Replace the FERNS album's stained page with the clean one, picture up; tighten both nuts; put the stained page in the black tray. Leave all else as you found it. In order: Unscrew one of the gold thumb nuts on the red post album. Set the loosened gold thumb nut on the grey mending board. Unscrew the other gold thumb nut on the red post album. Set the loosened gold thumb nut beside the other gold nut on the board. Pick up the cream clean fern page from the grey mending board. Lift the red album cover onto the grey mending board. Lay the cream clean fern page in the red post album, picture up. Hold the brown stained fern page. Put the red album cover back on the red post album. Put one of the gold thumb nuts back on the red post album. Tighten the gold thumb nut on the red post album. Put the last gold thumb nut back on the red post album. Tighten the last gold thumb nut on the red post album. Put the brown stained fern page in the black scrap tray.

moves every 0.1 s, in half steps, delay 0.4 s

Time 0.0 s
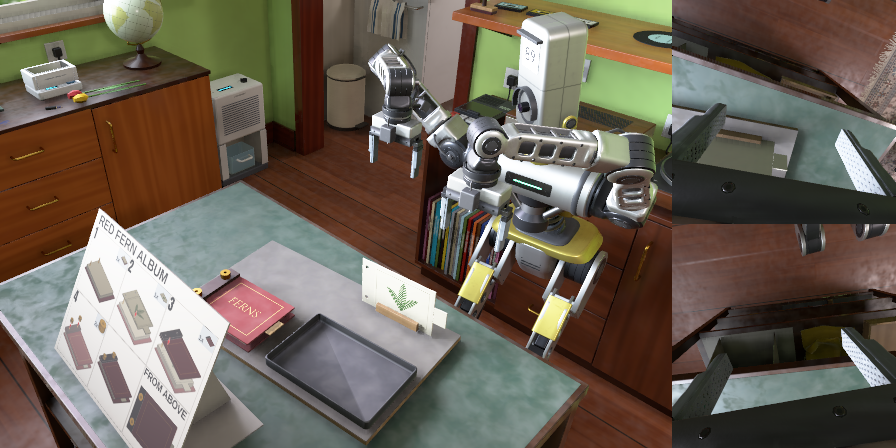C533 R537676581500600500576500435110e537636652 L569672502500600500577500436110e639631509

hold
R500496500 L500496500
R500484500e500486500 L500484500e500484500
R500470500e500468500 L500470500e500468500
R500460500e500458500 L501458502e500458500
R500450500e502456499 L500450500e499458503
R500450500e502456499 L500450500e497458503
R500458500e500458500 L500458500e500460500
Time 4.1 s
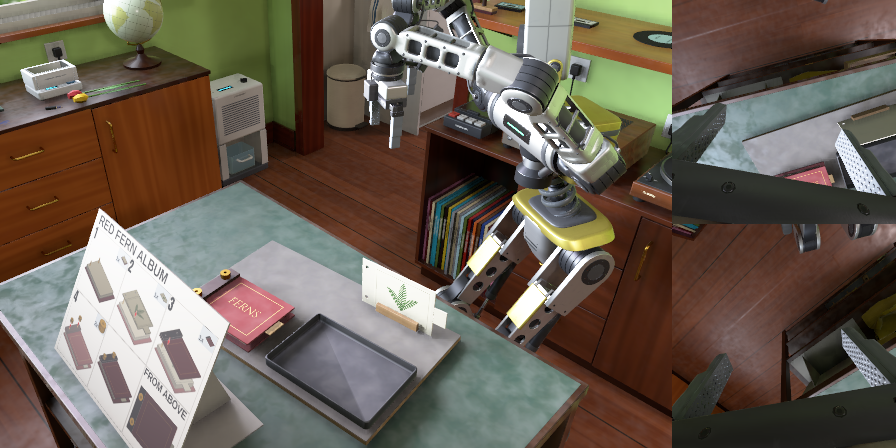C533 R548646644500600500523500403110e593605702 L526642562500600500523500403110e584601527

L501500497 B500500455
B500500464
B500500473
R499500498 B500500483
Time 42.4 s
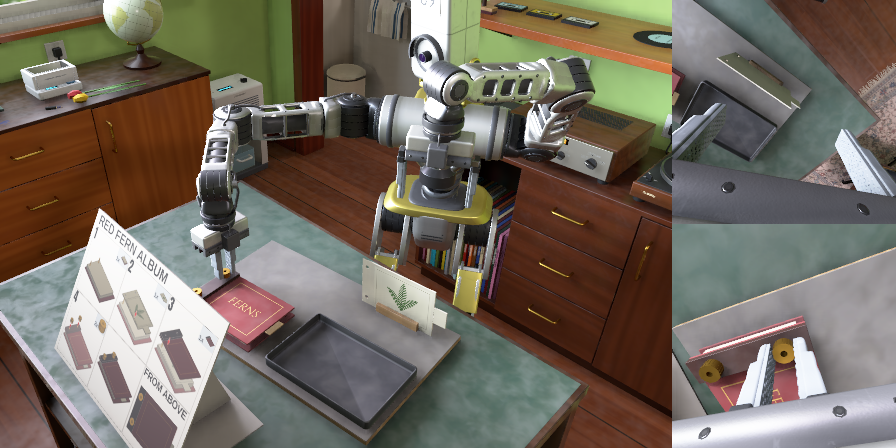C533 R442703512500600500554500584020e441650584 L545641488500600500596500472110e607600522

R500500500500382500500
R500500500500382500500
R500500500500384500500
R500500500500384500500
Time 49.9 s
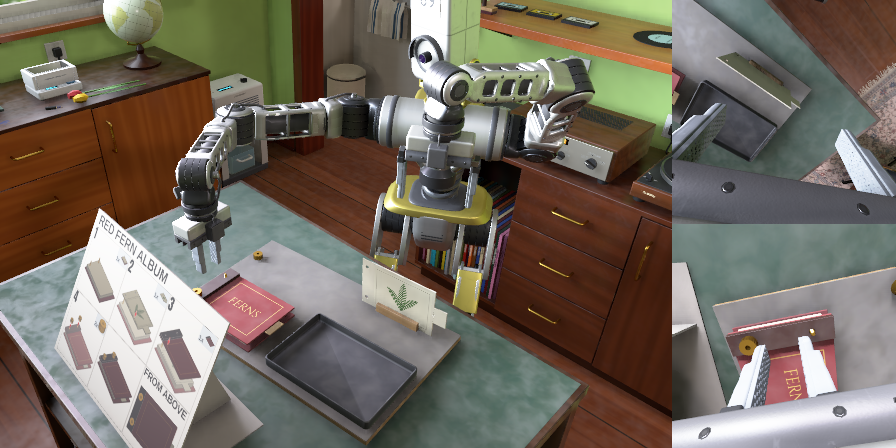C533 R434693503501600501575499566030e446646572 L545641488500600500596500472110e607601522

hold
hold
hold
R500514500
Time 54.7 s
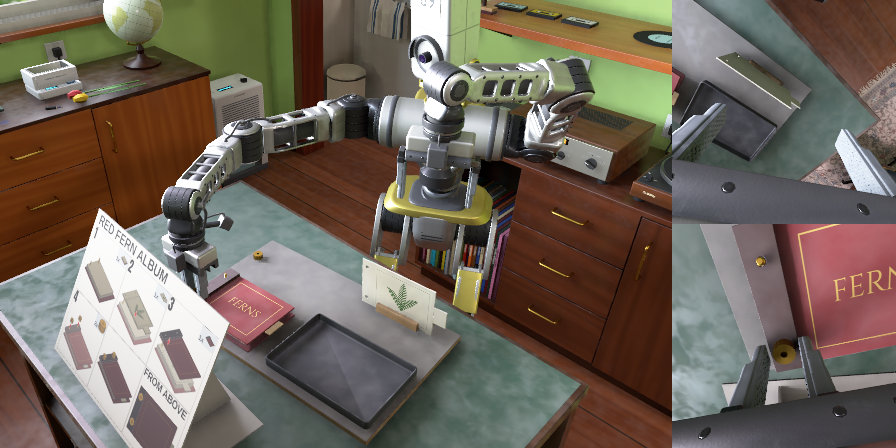C533 R429704496500600500573500432030e449651566 L545641488500600500596500472110e607601522

R500500500500616500500
R500500500500616500500
R500500500500618500500
R500500500500618500500
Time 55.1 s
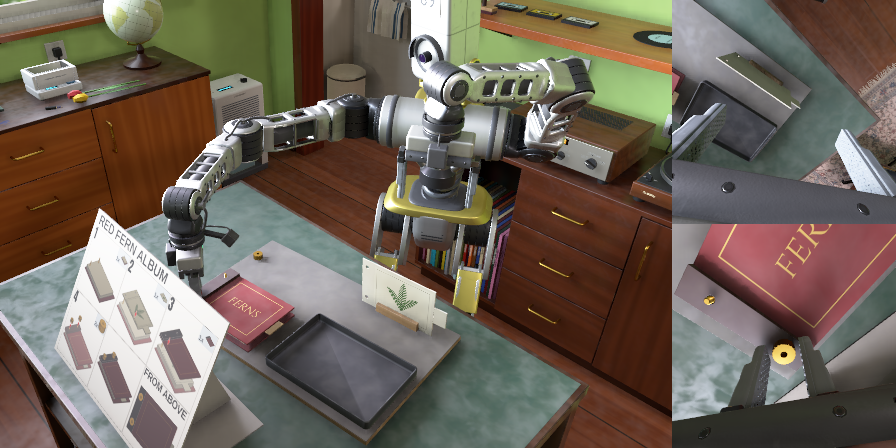C533 R430703496500600500496500400030e449650566 L545641488500600500596500472110e607601522

R500500500500618500500
R498500501500618500500
R500500500500618500500
R500500500500618500500
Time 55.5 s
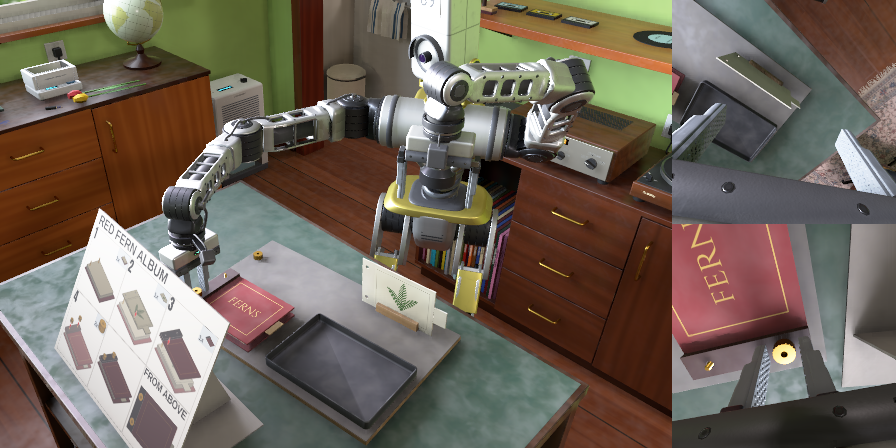C533 R430704496500600500420500440030e449651566 L545641488500600500596500472110e607601522

R500500500500616500500
R500500500500616500500
R500500500500618500500e501494502
R500500500500618500500
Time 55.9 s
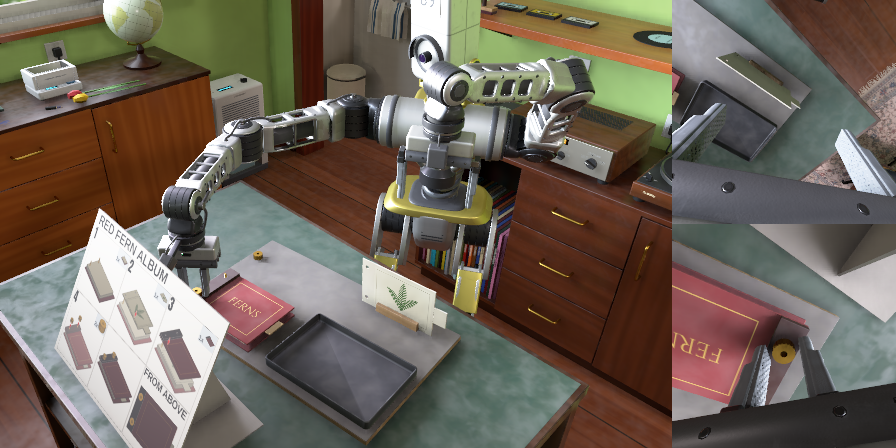C533 R430703496500600500403500526030e449651566 L545641488500600500596500472110e607601522

R500500500500618500500
R500500500500618500500
R500500500500616500500
R500500500500616500500
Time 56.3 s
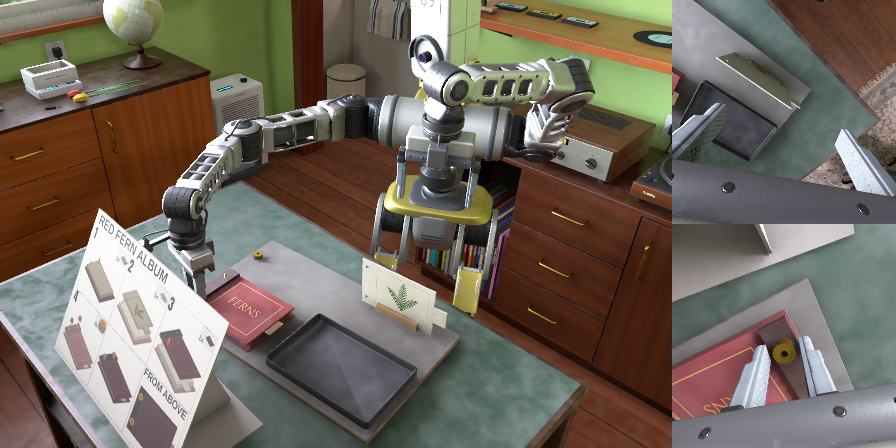C533 R429704496500600500459500591030e449650566 L545641488500600500596500472110e607601522

R500500500500618500500
R500500500500618500500
R500500500499610498500
R500500500499568498500
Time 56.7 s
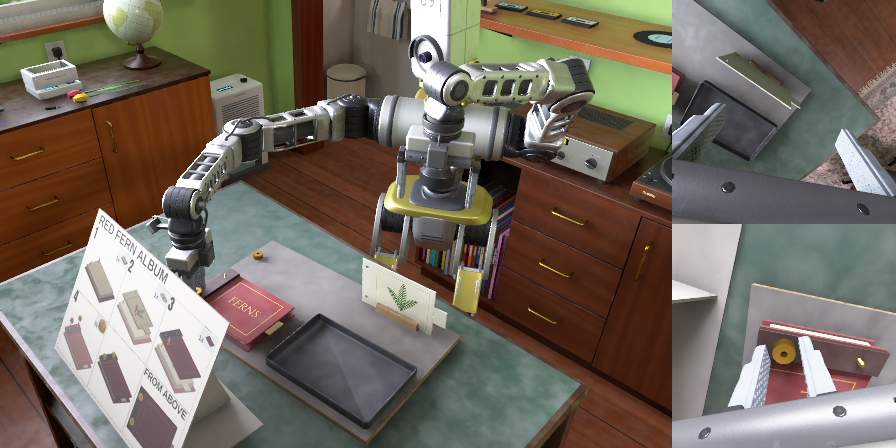C533 R429703496500600500546500589030e449650566 L545641488500600500596500472110e607601522

R500500500500524500500
hold
hold
R500500500500498500486
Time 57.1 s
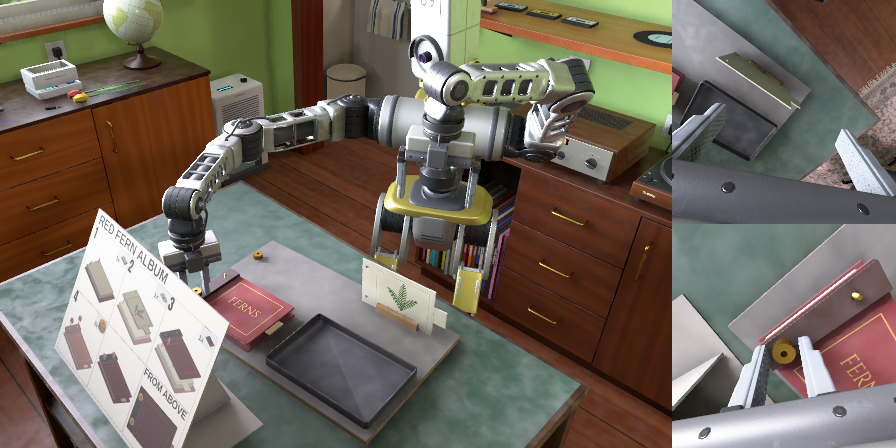C533 R429703496500600500596500527030e449651566 L545641488500600500596500472110e607601522

hold
hold
hold
R500500500500492500500
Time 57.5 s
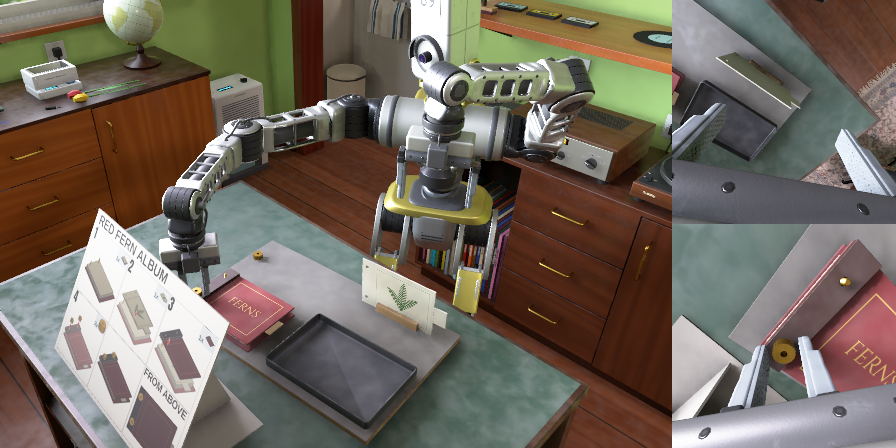C533 R429704496500600500597500523030e449651566 L545641488500600500596500472110e607601522

R500500500500450500500
R500500500500406500500e501494502
R500500500500388500500
R500500500500384500500
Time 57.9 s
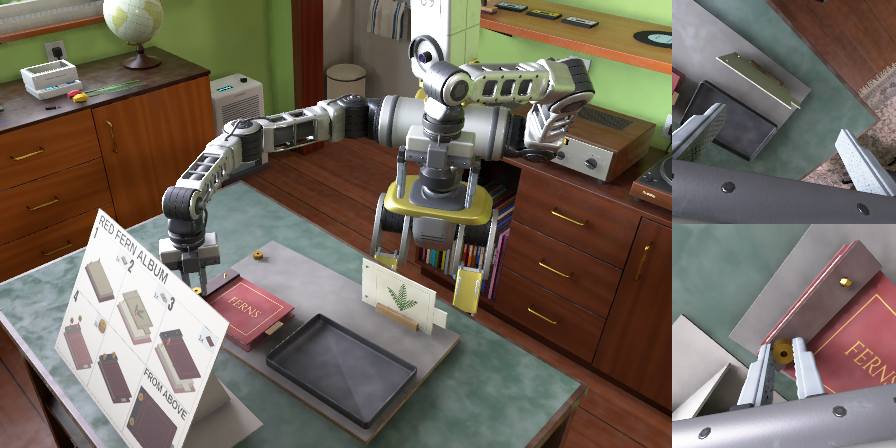C533 R429704496500600500597500524019e449651566 L545641488500600500596500472110e607601522

R500500500500382500500
R500500500500382500500
R500500500500382500500
R500500500500382500500
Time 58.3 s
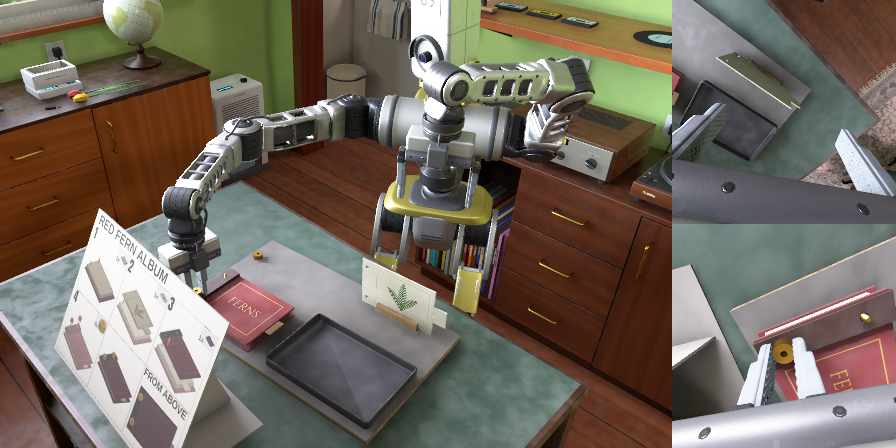C533 R429703496500600500560500580019e449650566 L545641488500600500596500472110e607601522

R500500500500382500500
R500500500500382500500
R500500500500382500500
R500500500500384500500
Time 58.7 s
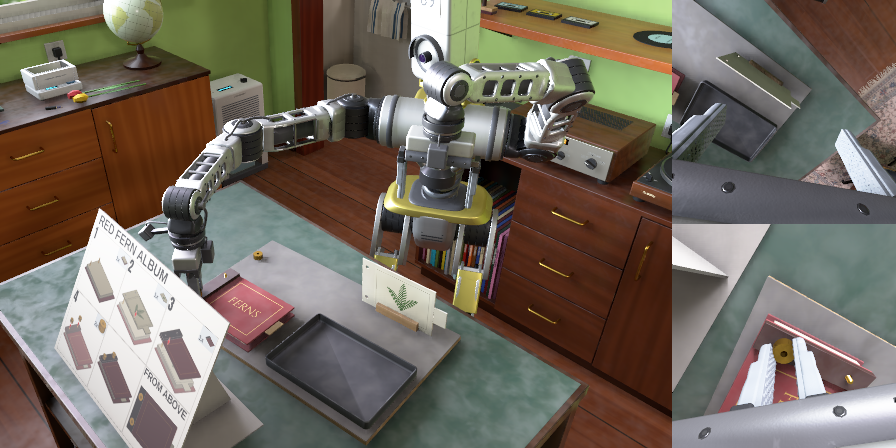C533 R429703496500600500474500597019e449650566 L545641488500600500596500472110e607601522

R500500500500384500500
R500500500500382500500
R500500500500382500500
R500500500500382500500
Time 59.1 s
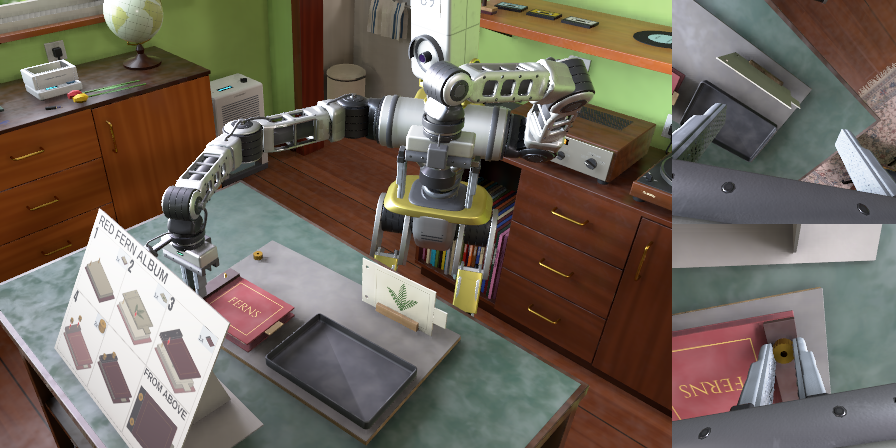C533 R429703496500600500408500540019e449651566 L545641488500600500596500472110e607601522

R500500500500382500500
R500500500500382500500
R500500500500382500500
R500500500500382500500e501492502
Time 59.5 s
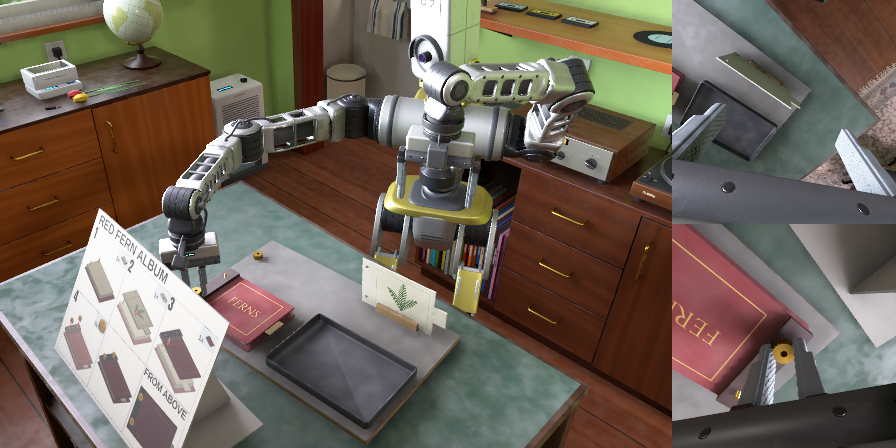C533 R429703496500600500411500454019e449651566 L545641488500600500596500472110e607601522

R500500500500384500500
R500500500500384500500
R500500500500382500500
R500500500500390500511
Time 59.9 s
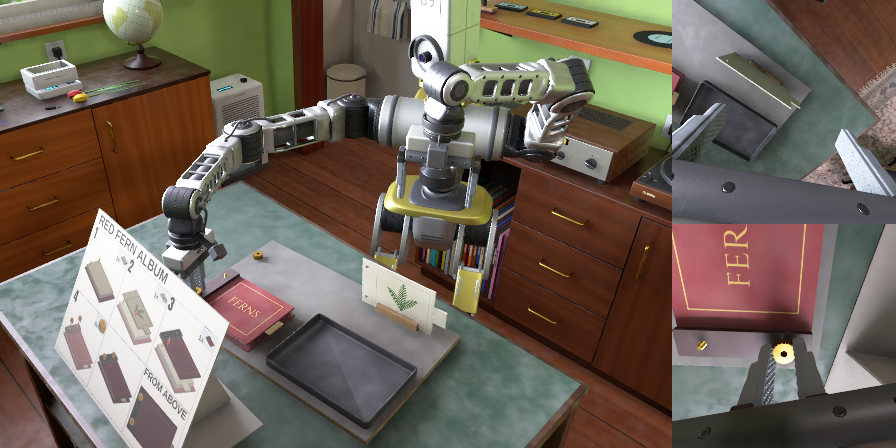C533 R429703496500600500481500402019e449650566 L545641488500600500596500472110e607601522

R500500500500432500500
R500500500500476500500
hold
R500500500500510500500
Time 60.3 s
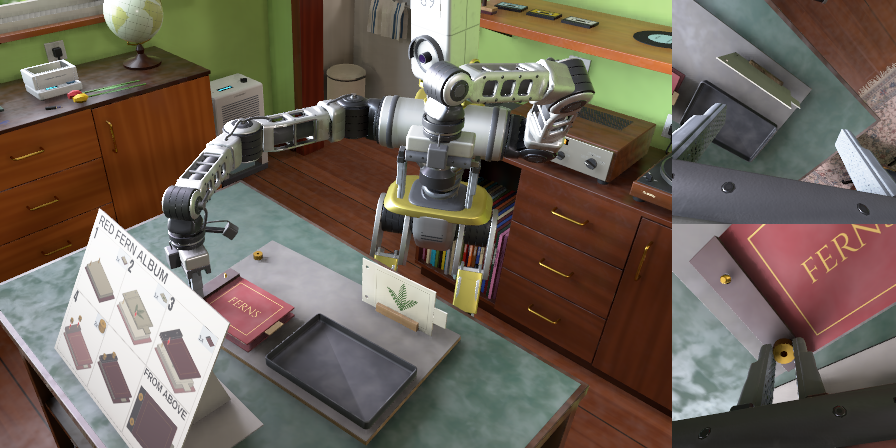C533 R429703496500600500564500423019e449650566 L545641488500600500596500472110e607601522

R500500500500550500500
R500500500500594500500
R500500500500614500500
R500500500500618500500
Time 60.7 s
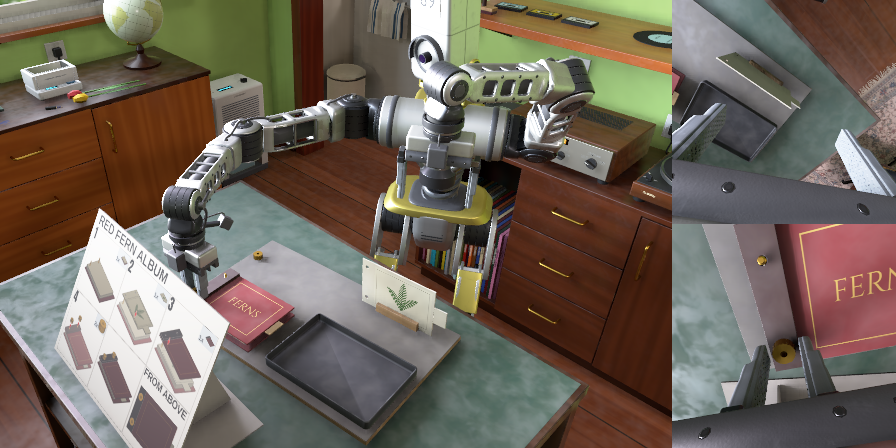C533 R429703496500600500578500437030e449650566 L545641488500600500596500472110e607601522

R500500500500618500500
R500500500500618500500
R500500500500616500500
R500500500500616500500
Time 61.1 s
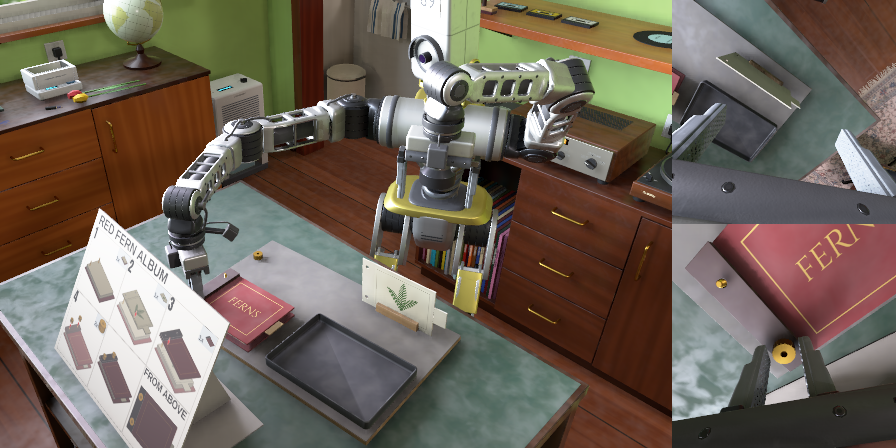C533 R429703496500600500519500402030e449651566 L545641488500600500596500472110e607601522

R500500500500618500500
R500500500500618500500e501494502
R500500500500618500500
R500498500500618500500
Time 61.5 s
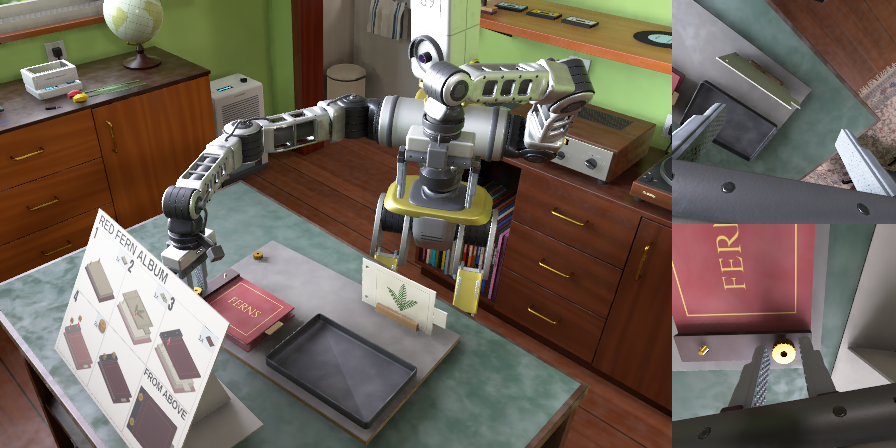C533 R429703496500600500435500424030e449651566 L545641488500600500596500472110e607601522

R502500499500618500500
R500500500500616500500
R500500500500616500500
R500500500500618500500
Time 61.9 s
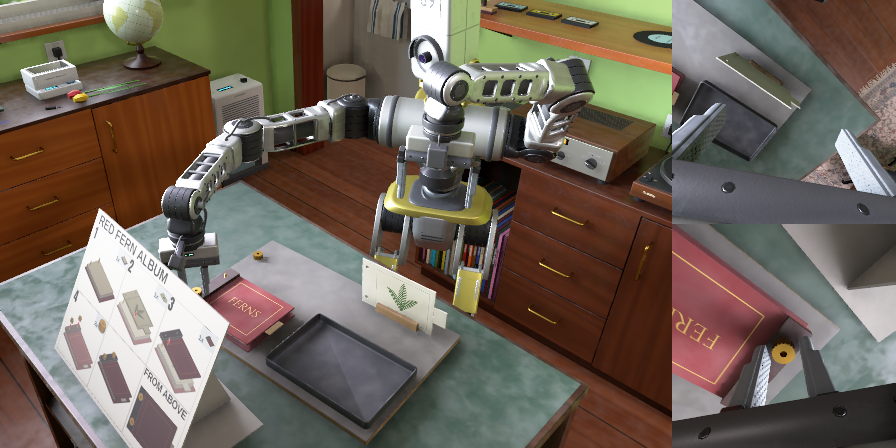C533 R429703496500600500400500503030e449650566 L545641488500600500596500472110e607601522

R500500500500618500500
R500500500500618500500
R500500500500618500500
R500500500500618500500
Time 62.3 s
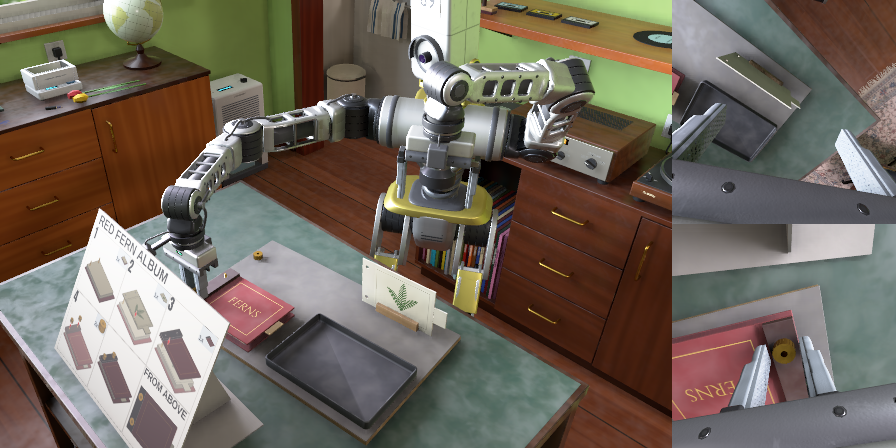C533 R430703496500600500440500580030e449650566 L545641488500600500596500472110e607601522

R500500500500616500500e500492500
R500500500502616499500
R500500500500618500500
R500502500500610500486
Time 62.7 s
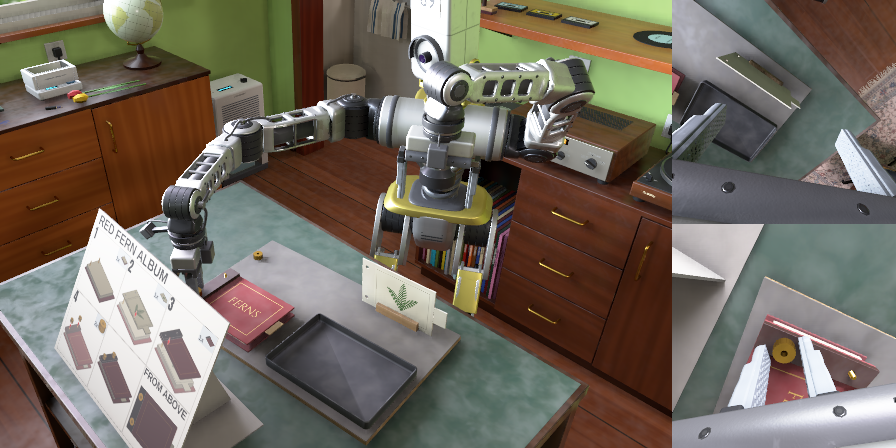C533 R430703496500600500525500597030e449651566 L545641488500600500596500472110e607601522

R498500501500568500500
hold
R500500500500504500500
R500500500500492500500
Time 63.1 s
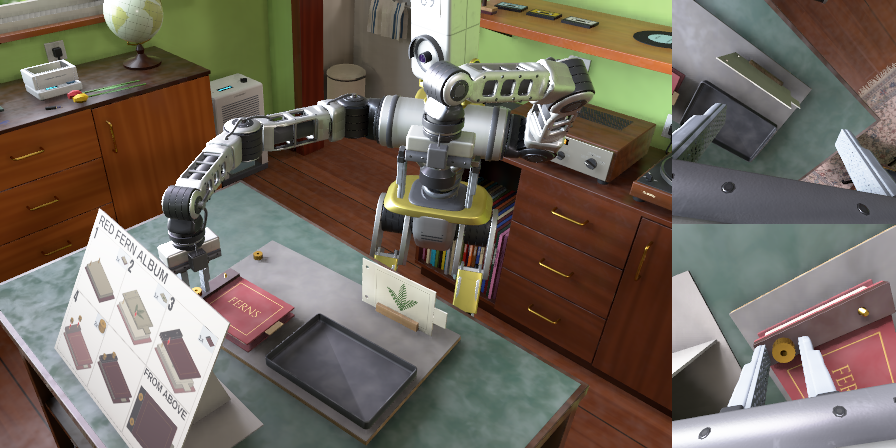C533 R430703496500600500591500542030e449650566 L545641488500600500596500472110e607601522

R500500500500450500500
R500500500500406500500
R500500500500386500500
R500500500500382500500
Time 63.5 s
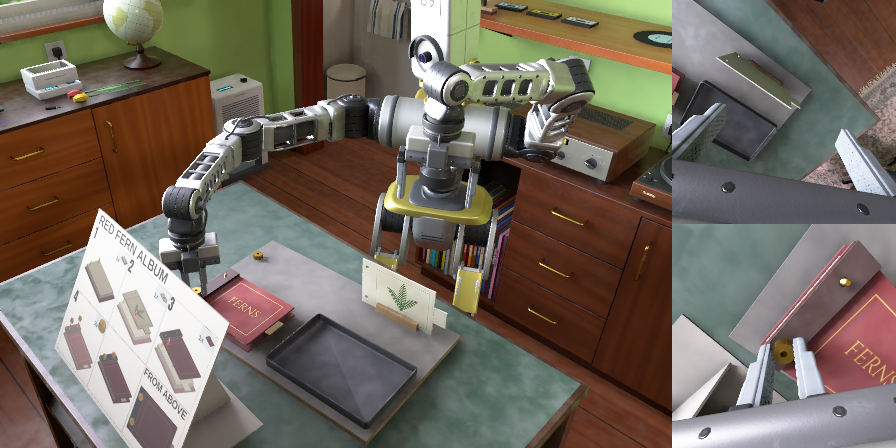C533 R429703496500600500597500523020e449650566 L545641488500600500596500472110e607601522

R500500500500382500500
R500500500500382500500
R500500500500382500500
R500500500500384500500
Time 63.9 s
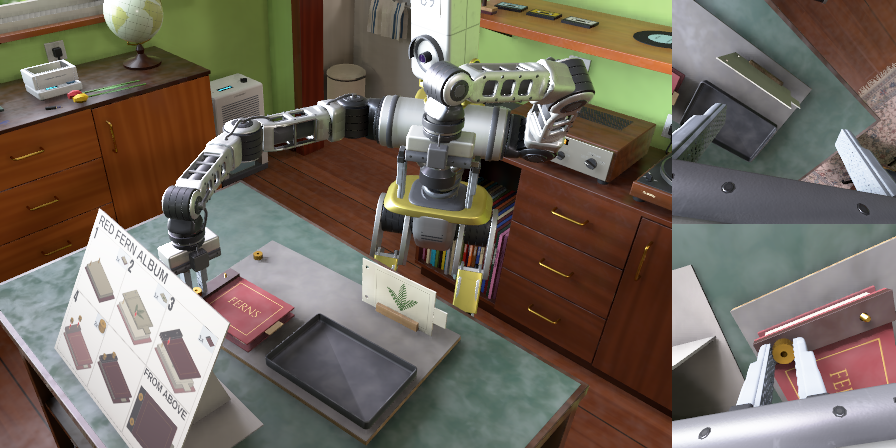C533 R429703496500600500559500581020e449650566 L545641488500600500596500472110e607601522

R500500500500384500500
R500500500500382500500
R500500500500382500500
R500500500500382500500
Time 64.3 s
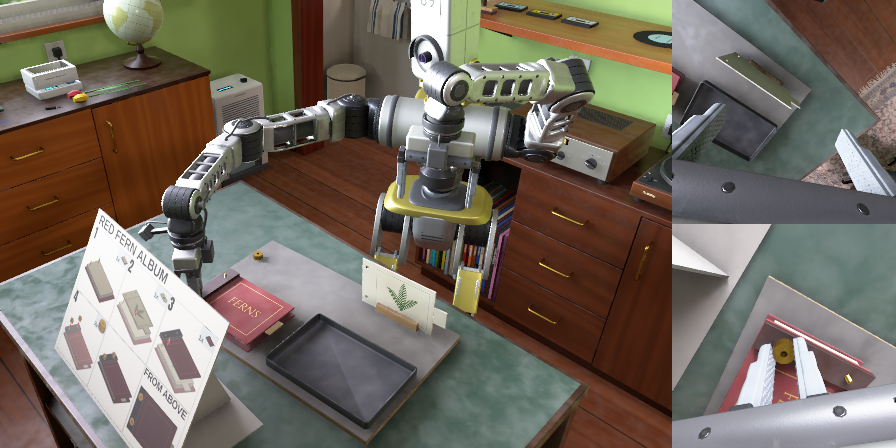C533 R429703496500600500474500597020e449650566 L545641488500600500596500472110e607601522

R500500500500382500500
R500498500500382500500
R500500500500382500500
R500500500500382500500e501492502
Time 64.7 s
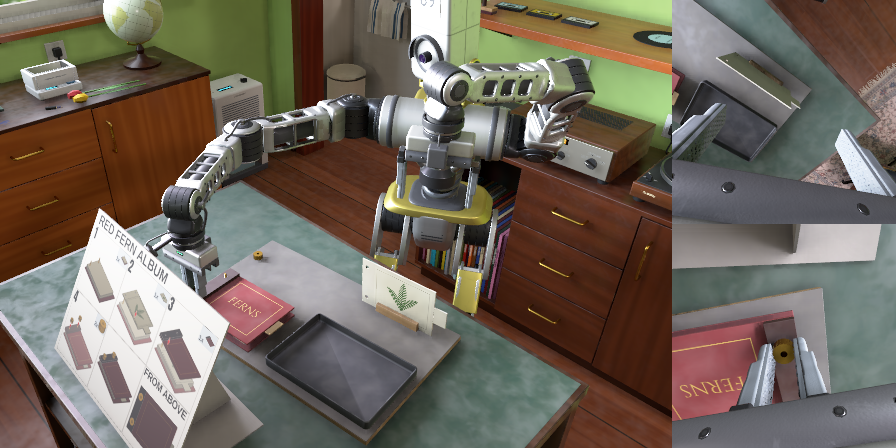C533 R429703496500600500408500540020e449651566 L545641488500600500596500472110e607601522

R500500500500384500500
R500500500500384500500
R500500500500382500500
R500500500500382500500
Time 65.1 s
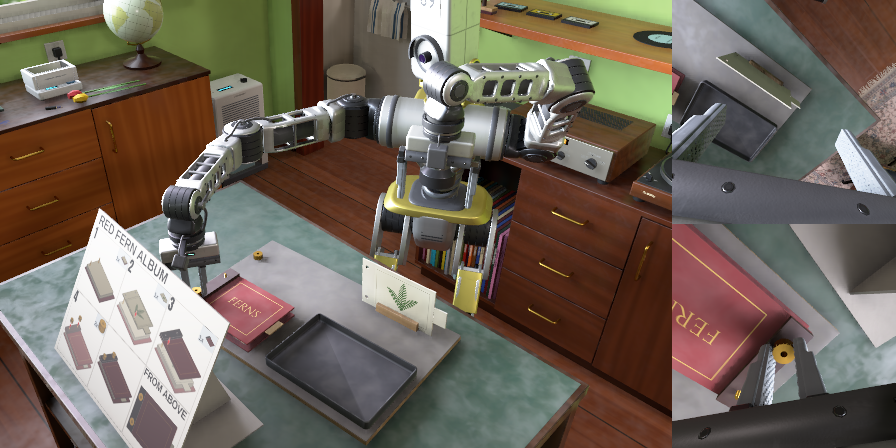C533 R429703496500600500412500453020e449650566 L545641488500600500596500472110e607601522

R500500500500382500500
R500500500500382500500
R500500500500382500500
R500500500500390500500
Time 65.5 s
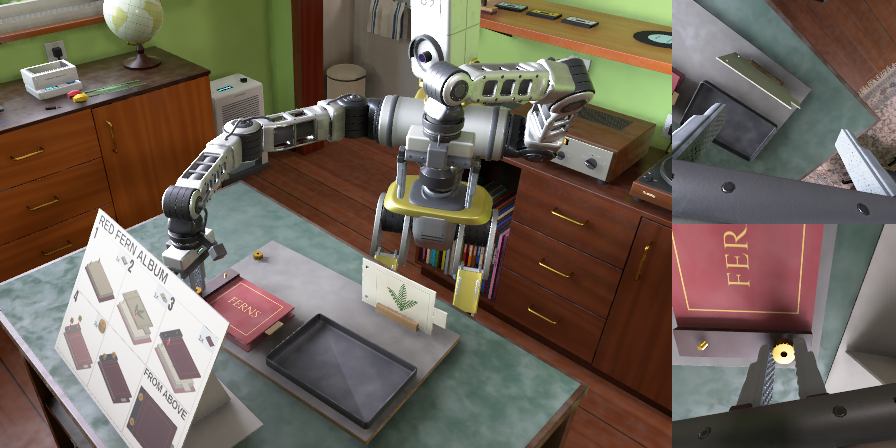C533 R429703496500600500481500402020e449650566 L545641488500600500596500472110e607600522

R500500500500432500500
hold
hold
R500500500500500500500
